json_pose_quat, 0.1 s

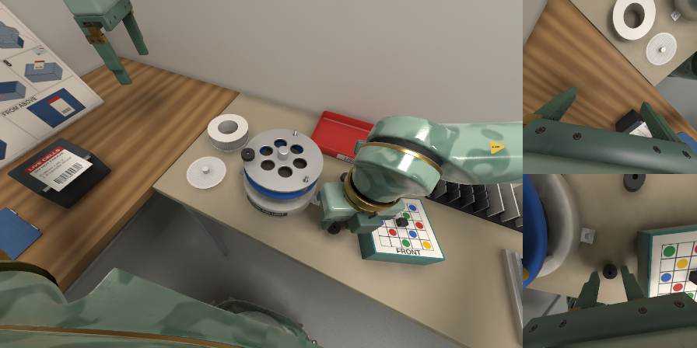R 379 -82 34, 0 1 -100, 32 -95 -1, 37. L 528 403 206, 0 0 -100, -94 -35 0, 110. Base. Head 17 56. Camera 206 21 407, 54 17 -83, 30 -95 0
{"right": {"position": [0.379, -0.082, 0.034], "rotation": [0.003, -0.987, -0.161, -0.001], "gripper": 0.037}, "left": {"position": [0.528, 0.403, 0.206], "rotation": [0.000, 0.822, -0.569, 0.003], "gripper": 0.110}, "base": [0.000, 0.000, 0.000], "head": [0.302, 0.972]}

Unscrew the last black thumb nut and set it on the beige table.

{"right": {"position": [0.379, -0.079, 0.080], "rotation": [0.003, -0.990, -0.143, -0.001]}}
